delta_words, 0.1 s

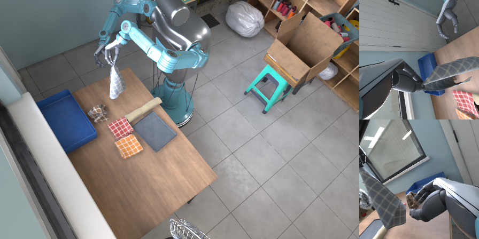R -310 1340 1128, 57 28 -77, -79 -8 -61, 28, tips 15 25 124, 22 69 126, 4 68 126. L -222 1135 966, 5 80 -60, 97 -19 -17, 0, tips 13 -42 125, 17 -52 126, 4 -49 124. Base. Camera 1505, 12 87 48, 99 -13 0

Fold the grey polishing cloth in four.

R close 1t500501500m500500500 L right 0t504476491i502515494m501505497
